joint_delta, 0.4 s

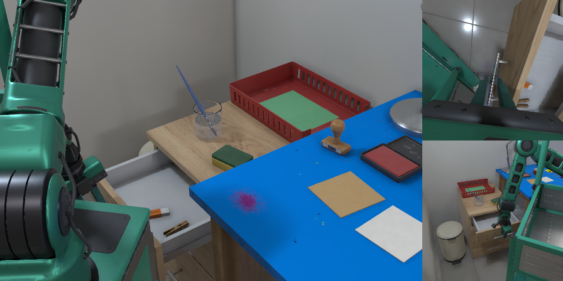R joints -103 59 19 116 33 7 153, 137 412 36, 27 8 -96, 67 71 24, 27. Camera 680 -633 1013, -19 81 -55, 98 20 -4

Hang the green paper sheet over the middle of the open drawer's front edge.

R515407546525551576415500
